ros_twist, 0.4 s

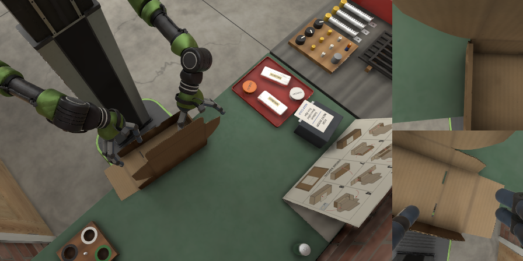R 321 -119 134, 46 -8 -88, 22 -95 21, 85, tips 0 -52 146, 12 49 146, -12 50 146. L 402 127 86, 47 -3 -88, -19 -98 -7, 126, tips 0 85 139, 12 -84 141, -12 -84 141. Base. Camera 702 -137 989, -30 24 -92, 69 72 -4

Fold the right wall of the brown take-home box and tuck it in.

right_twist: {linear: {x: -0.091, y: -0.090, z: -0.003}, angular: {x: -0.81, y: 0.08, z: 1.52}}
right_gripper: {position: 0.071}
right_thumb: {thumb_x: 0.000, thumb_y: 0.017, thumb_z: 0.000}
right_index: {index_x: 0.000, index_y: -0.010, index_z: 0.000}
right_middle: {middle_x: 0.000, middle_y: -0.014, middle_z: 0.000}
left_twist: {linear: {x: 0.007, y: -0.004, z: -0.136}, angular: {x: -0.03, y: 0.01, z: 0.04}}
left_gripper: {position: 0.126}
left_thumb: {thumb_x: 0.000, thumb_y: 0.000, thumb_z: 0.000}
left_index: {index_x: 0.000, index_y: 0.000, index_z: 0.000}
left_middle: {middle_x: 0.000, middle_y: 0.000, middle_z: 0.000}
cmd_vel: {linear: {x: 0.000, y: 0.000}, angular: {z: 0.000}}
